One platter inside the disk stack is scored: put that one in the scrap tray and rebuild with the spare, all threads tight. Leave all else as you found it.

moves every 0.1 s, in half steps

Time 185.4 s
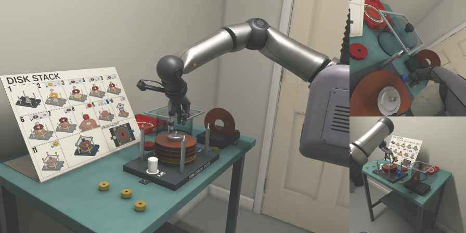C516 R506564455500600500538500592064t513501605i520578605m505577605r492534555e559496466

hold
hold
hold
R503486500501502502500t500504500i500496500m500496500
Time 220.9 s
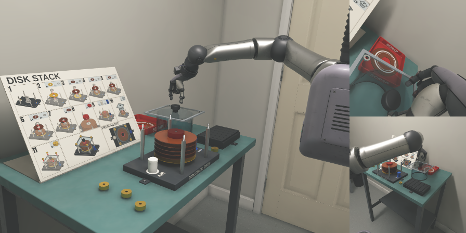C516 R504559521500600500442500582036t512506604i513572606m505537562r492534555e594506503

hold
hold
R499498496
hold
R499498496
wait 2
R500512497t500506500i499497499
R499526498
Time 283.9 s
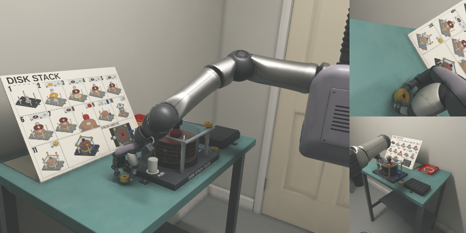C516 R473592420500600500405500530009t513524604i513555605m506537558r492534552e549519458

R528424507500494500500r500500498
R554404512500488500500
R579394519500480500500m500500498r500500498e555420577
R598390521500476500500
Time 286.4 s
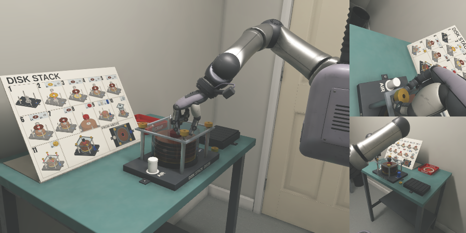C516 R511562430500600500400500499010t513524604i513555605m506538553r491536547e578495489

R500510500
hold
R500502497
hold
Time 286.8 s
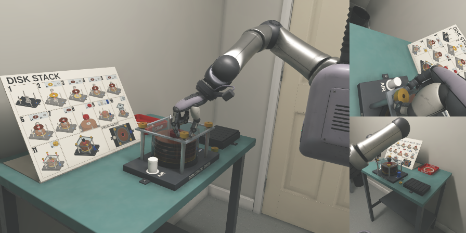C516 R511563430500600499400500499010t513524604i513555605m506538553r491536547e577495489

hold
Rt500507498i501493498
Rt500499500i500499500
Rt500498500i500501500
Rt500497500i500503500
Rt500497500i500504500
Ri500503500
Rt500497500m500499503r500499502
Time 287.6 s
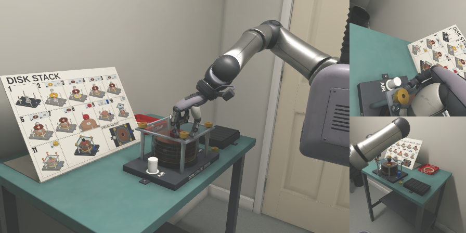C516 R511563430500600499400500499017t513520604i513560605m506538553r491536547e577495489

Rm500499506r500499504
R510500510m500498506r500500505
R530498533i500501500m499499506r500499505
R545498534r500499504
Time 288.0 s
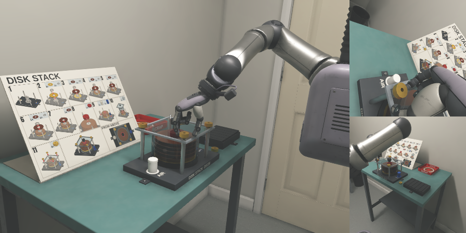C516 R513563433500600500400500499018t513518604i513562605m505536560r491534553e580495491

R552496509
R537498470i500499500
R513500438m500501501r500500501
R490500433
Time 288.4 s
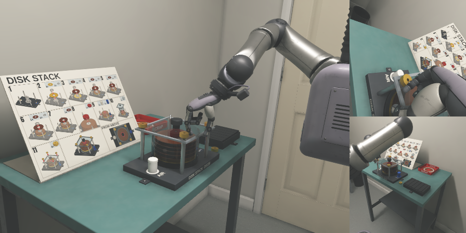C516 R520562430500600499400500500015t513518604i513556604m505536561r491534555e582494491

R466502451502498499500
R459502496i500506501
R472502543e514518522
R497500562i500501500
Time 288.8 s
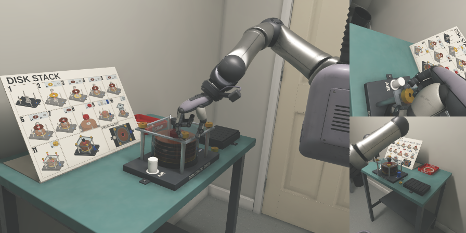C516 R514563429500600500400500499020t513518604i514565606m505537562r491534555e578494488

R521500559
R538500524i499493499
R539498479i500493499
R519498446i500498500
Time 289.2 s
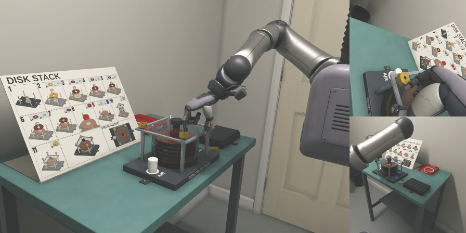C516 R519563433500600500400500500018t513518604i512560605m505537562r491534555e583495493

R491500432
R472500449
R459502488i500506501
R470500533
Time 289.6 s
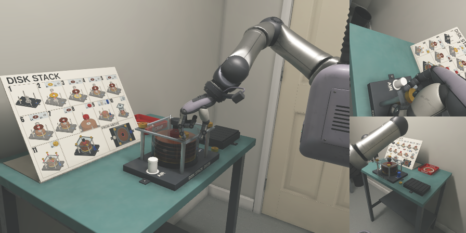C516 R515563426500600500400500499018t513518604i513561605m505537562r491534555e577493487

R492500563i500501500
R515500561i499500500e544514539
R536500535i498494499
R540500490i499493499
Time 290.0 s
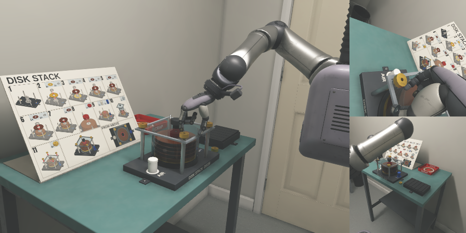C516 R517563435500600500400500499019t513518604i512562605m505537562r491534555e583495493

R525498446i500497500
R498500434i500499500
R474500442
R460502480i500505501
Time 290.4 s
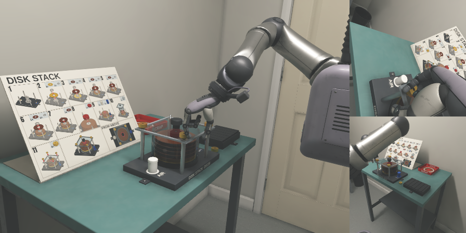C516 R517563425500600500400500499017t513518604i513559605m505537562r491534555e578493488

R463502528i500506501
R486500555i500502500
R512498563
R533500540e539508533
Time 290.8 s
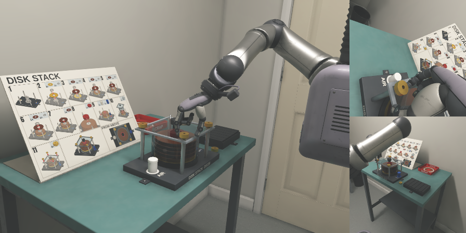C516 R515563434500600500400500499021t513518604i513566606m505537562r491534555e581495491

R542498499i500493499
R529498458
R504500432i500498500
R481500437
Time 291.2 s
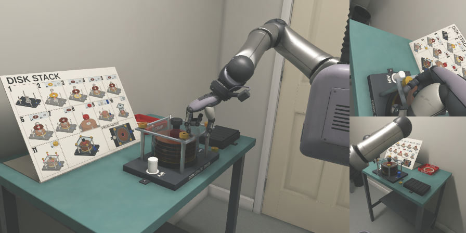C516 R520563428500600500400500499016t513518604i513556604m505537562r491534555e581494491

R460502470
R462502516i500504501
R482500556
R507498562
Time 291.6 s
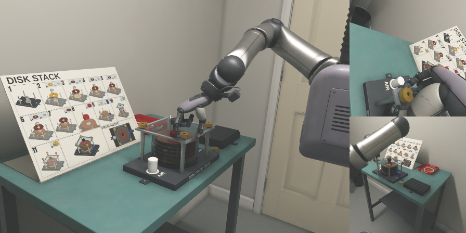C516 R514563430500600500400500499021t513518604i514567606m505537562r491534555e578494489

R530500550
R540500510i499493499
R534498462i500495499e491496492
R511498437
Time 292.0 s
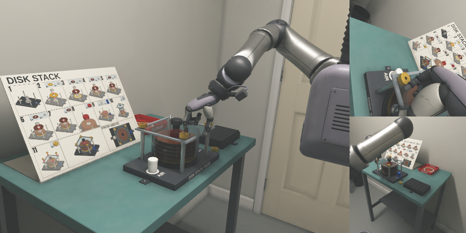C516 R520563432500600500400500500017t513518604i512558605m505537562r491534555e583494492

R483500433i501499500
R460502463i500504501
R446502508i500506501
R454500535i500502500
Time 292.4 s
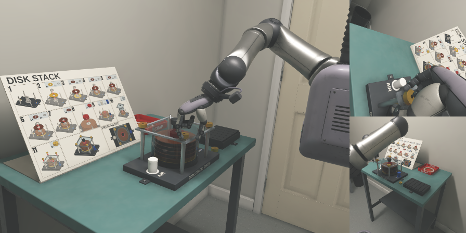C516 R513563427500600500400500499018t513518604i513561605m505537562r491534555e576494487

R473498530
hold
hold
hold
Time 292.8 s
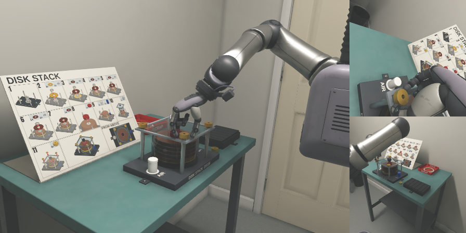C516 R511563430500600500400500499018t513518604i513561605m505537562r491534555e577495489

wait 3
R500500497
hold
hold
R520500520
R540500537
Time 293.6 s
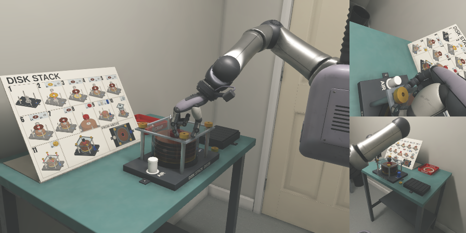C516 R512563432500600500400500499019t513518604i513561605m505537562r491534555e578495489

R552498526
R548498491
R527500452e481494484
R503500430i500498500
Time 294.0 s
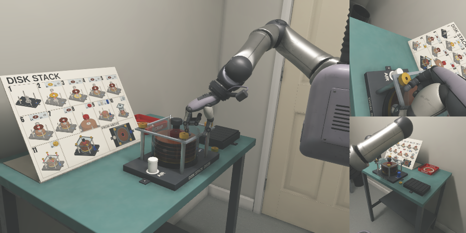C516 R520563431500600500400500500016t513518604i512557604m505537562r491534555e583494492

R477500440i501500501
R458502471i500505501
R463502520i500503501
R483500558
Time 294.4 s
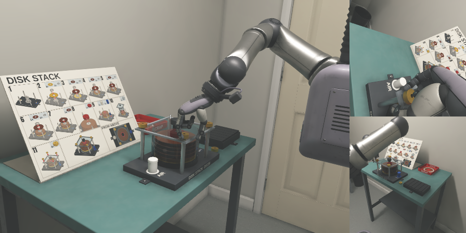C516 R514563427500600500400500499019t513518604i514561606m505537562r491534555e577494488

R510498560
R532500546
R541500502i499493499
R533498460i500494499
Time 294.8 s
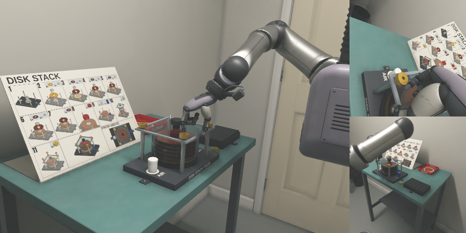C516 R519563434500600500400500499019t513518604i512562606m505537562r491534555e583495493

R507500435
R481500432i501498499e449496458
R462502466i500503500e463508478
R460502510i500504500
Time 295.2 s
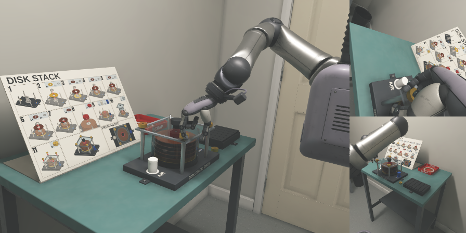C516 R515564425500600500400500499017t513518604i513558604m505537562r491534555e577494487

R481500552i500503501
R503498565
R527500552
R542500516
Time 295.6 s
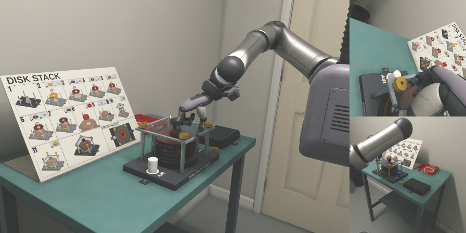C516 R516564434500600500400500499020t513518604i513564606m505537562r491534555e582496492

R535498467i499494499
R514498435
R487500435i500497500
R465502456i500503501
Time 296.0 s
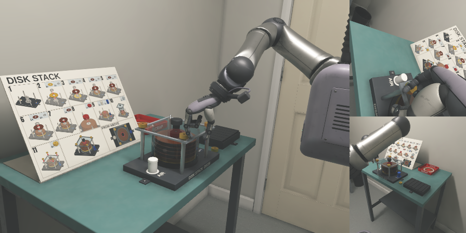C516 R518563426500600500400500499017t513518604i512558605m505537562r491534555e579493489

R461502504i500504501
R473500545i500502500
R501498562i500502500e539516539
R523500560
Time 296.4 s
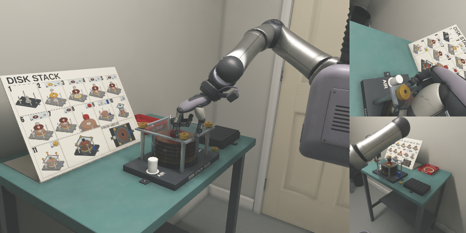C516 R514564432500600500400500499021t513518604i513567606m505537562r491534555e579495490

R540500523
R539498479i500493499
R516498441i500498500
R492500429
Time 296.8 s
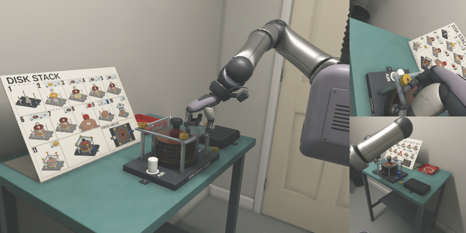C516 R520563430500600500400500500016t513518604i513556604m505537562r491534555e582494492

R469502448
R458504491i500506501
R471502542i500502500
R494498569
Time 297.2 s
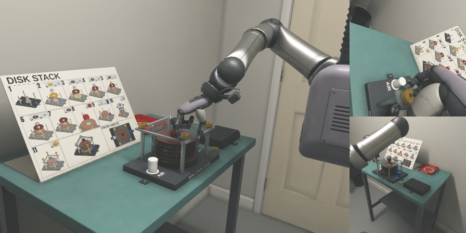C516 R514564427500600500400500499019t513518604i513561605m505537562r491534555e577494488

R519498563e548512541
R540498533i499494499e540506530
R537500480i500495499
R522498439i500498500
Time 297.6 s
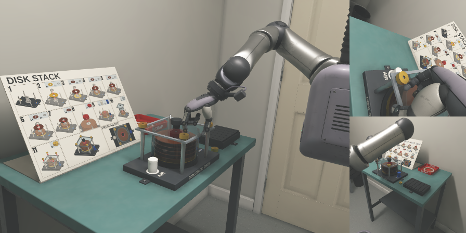C516 R519564433500600500400500500018t513518604i512560605m505537562r491534555e583496493

R494500425
R471502432i500504501
R450504480i500506501
R447500529
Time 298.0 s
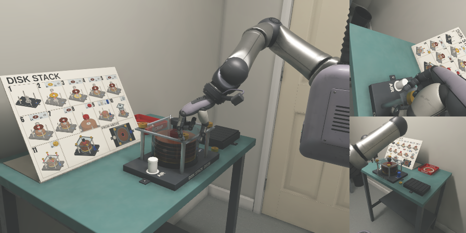C516 R514564425501600500400501499018t513518604i513561605m505537562r491534555e576494486

R465498544i500501500
hold
Ri500499500
hold
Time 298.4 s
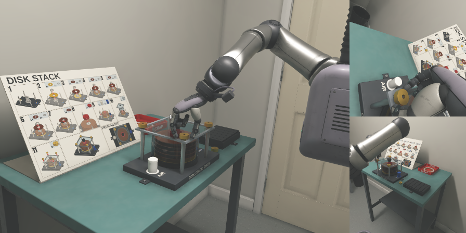C516 R511564430500600500400500499019t513518604i513561605m505537562r491534555e577495488

hold
Rt500503500i500496500
Rt500504500i500495500
hold
